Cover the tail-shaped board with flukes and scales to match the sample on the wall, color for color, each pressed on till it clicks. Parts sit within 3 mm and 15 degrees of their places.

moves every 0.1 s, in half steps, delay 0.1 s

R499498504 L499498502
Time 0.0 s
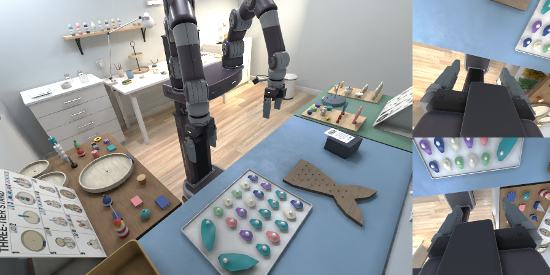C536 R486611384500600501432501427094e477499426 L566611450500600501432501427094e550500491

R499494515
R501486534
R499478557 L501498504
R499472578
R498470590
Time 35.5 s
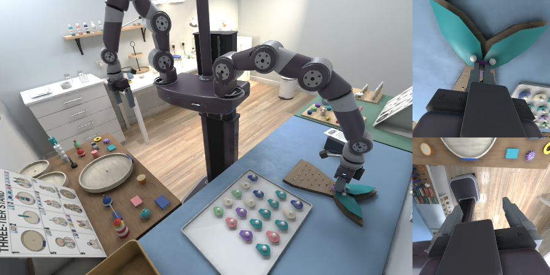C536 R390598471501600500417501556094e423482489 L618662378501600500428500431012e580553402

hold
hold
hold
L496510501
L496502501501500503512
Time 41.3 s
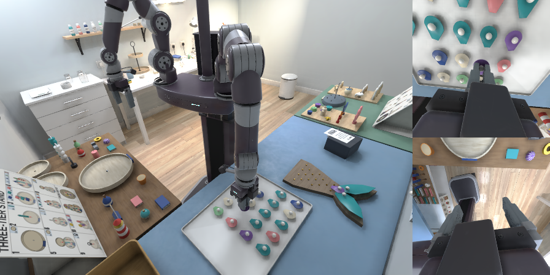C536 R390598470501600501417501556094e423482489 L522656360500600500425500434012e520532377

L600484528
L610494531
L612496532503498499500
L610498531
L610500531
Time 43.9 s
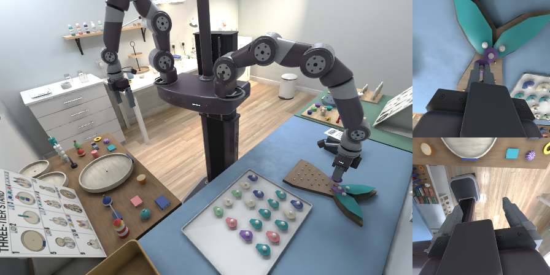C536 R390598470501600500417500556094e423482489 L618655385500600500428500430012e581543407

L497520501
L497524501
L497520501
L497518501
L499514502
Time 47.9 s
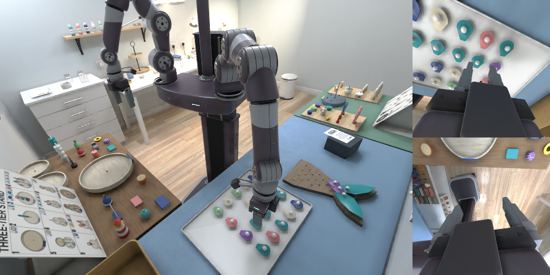C536 R390598470501600501417500556094e423482489 L530652342501600501443501418038e527534375

L447512475497496501500
L467514484
L483514494499498502500
L494508498
hold
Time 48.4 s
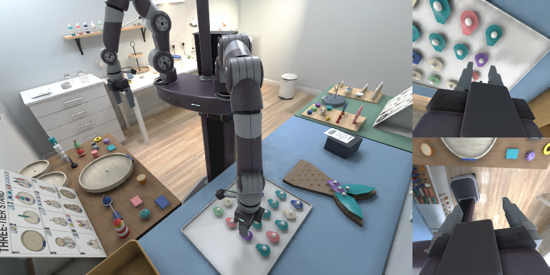C536 R390598470501600500417501556094e423482489 L520656337501600501445501416038e518539372

hold
L499498502
hold
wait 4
L501496504
hold
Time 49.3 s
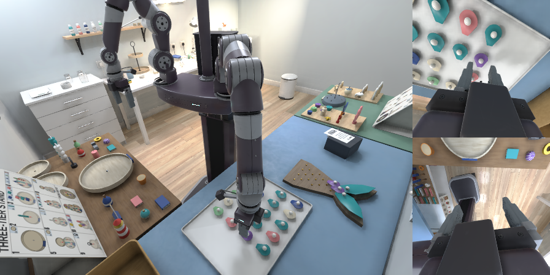C536 R390598470501600501417501556094e423482489 L520656337500600500445500416038e518539372

hold
hold
L503518503
L505536504
L503538503
L501528503
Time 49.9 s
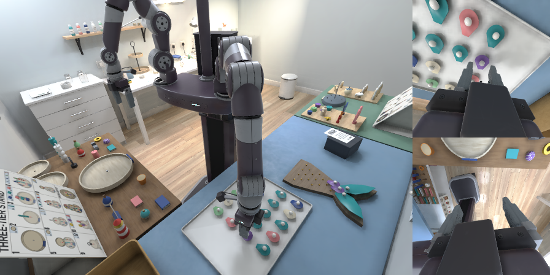C536 R390598470501600500417501556094e423482489 L520660337500600501445501416038e519543371

L499514502
hold
hold
L501498503498500499462
hold
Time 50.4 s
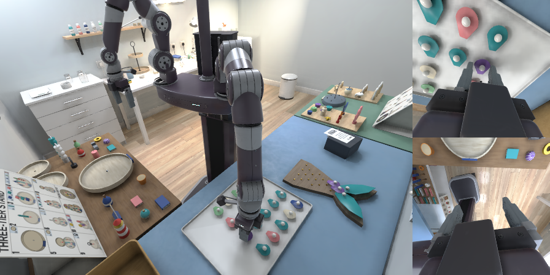C536 R390598470501600500417501556094e423482489 L520664337500600500445500416038e519546371

hold
hold
hold
hold
L499488502
L499468502499502502500
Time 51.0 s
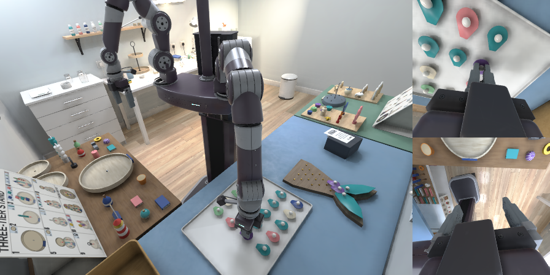C536 R390598470501600501417501556094e423482489 L520664338500600500445500416012e519546371

L512450508
L534444518500504500500
L558454528501506498500
L582472539503506499500
L597488544503506499500
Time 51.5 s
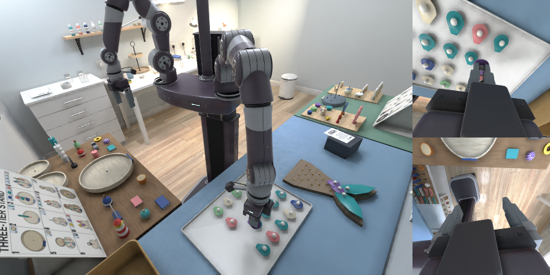C536 R390598470501600501417501556094e423482489 L529653342500600499442499418012e524535374

L601496545501506498500
L600500547501504498500
L600500547501504498500
L600498547501506498500
L599498549501506498500
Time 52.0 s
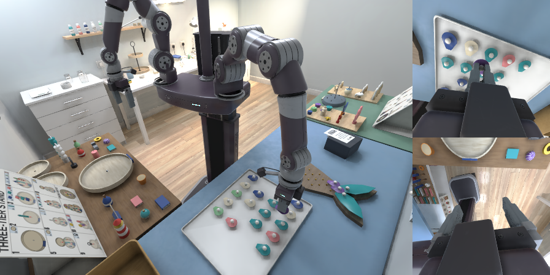C536 R390598470501600500417501556094e423482489 L556652354499600500438499421012e542532380

L599498549501506498500
L600500547501506498500
L600500547501506498500
L599498549501504498500
L598498547501504498500
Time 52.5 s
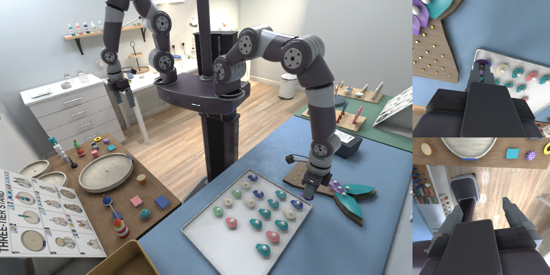C536 R390598470501600500417501556094e423482489 L583652366499600500434499425012e561533390

L591500544501506498500
L580500538501506498500
L569500532501506498500
L554504527501506498500
L542506521
